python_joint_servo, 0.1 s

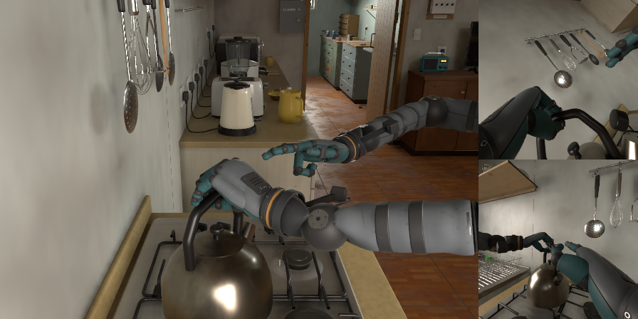R joints 91 -9 -95 78 -159 2 -73, 354 351 231, -27 77 -57, 53 62 58, 41, tips 51 86 77, 26 139 103, 4 145 110, -9 38 58, -20 38 55. L joints 68 119 -82 98 52 21 45, 407 550 256, 81 8 -58, -57 -6 -82, 0, tips 14 -37 123, 21 -50 126, 4 -45 122, -12 -45 121, -28 -48 109. Torso joints 762. Camera -89 971 561, 67 -66 -35, -70 -71 0
right.servo_j([1.594, -0.157, -1.666, 1.353, -2.782, 0.038, -1.267])
right.gripper.move(0.041)
right.move_thumb(0.051, 0.086, 0.077)
right.move_index(0.026, 0.139, 0.103)
right.move_middle(0.004, 0.145, 0.110)
right.move_ring(-0.009, 0.038, 0.058)
right.move_little(-0.020, 0.038, 0.055)
left.servo_j([1.180, 2.075, -1.425, 1.717, 0.916, 0.366, 0.787])
left.gripper.move(0.000)
left.move_thumb(0.014, -0.037, 0.123)
left.move_index(0.021, -0.050, 0.126)
left.move_middle(0.004, -0.045, 0.122)
left.move_ring(-0.012, -0.045, 0.121)
left.move_little(-0.028, -0.048, 0.109)
torso.move(0.762)

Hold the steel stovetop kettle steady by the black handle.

right.servo_j([1.591, -0.156, -1.666, 1.355, -2.784, 0.039, -1.269])
right.gripper.move(0.040)
right.move_thumb(0.051, 0.087, 0.077)
right.move_index(0.026, 0.139, 0.102)
right.move_ring(-0.010, 0.037, 0.059)
right.move_little(-0.020, 0.039, 0.055)
left.servo_j([1.093, 2.069, -1.404, 1.672, 0.859, 0.484, 0.867])
left.move_thumb(0.020, -0.072, 0.106)
left.move_index(0.019, -0.029, 0.116)
left.move_middle(0.004, -0.043, 0.120)
left.move_ring(-0.012, -0.044, 0.121)
left.move_little(-0.027, -0.048, 0.109)
